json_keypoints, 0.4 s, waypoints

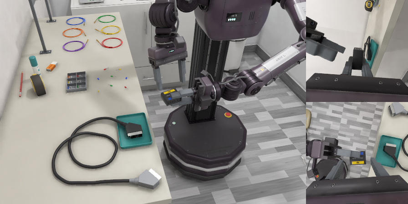R 436 -374 987, 26 8 -96, 29 -96 0, 75. L 456 -367 932, 9 -100 1, -7 -2 -100, 21. Camera 1099 -570 1495, -74 15 -65, 20 98 0
{"right": {"points": [404.9, -383.7, 1102.5, 422.6, -328.3, 987.3, 450.4, -419.0, 987.1]}, "left": {"points": [446.2, -247.4, 930.7, 455.0, -367.3, 911.4, 457.8, -366.6, 952.8]}}

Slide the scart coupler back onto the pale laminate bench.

{"right": {"points": [397.2, -385.4, 1061.0, 417.3, -330.5, 946.0, 442.3, -422.0, 945.8]}, "left": {"points": [446.2, -247.0, 930.7, 455.8, -366.7, 922.3, 457.1, -366.3, 942.3]}}
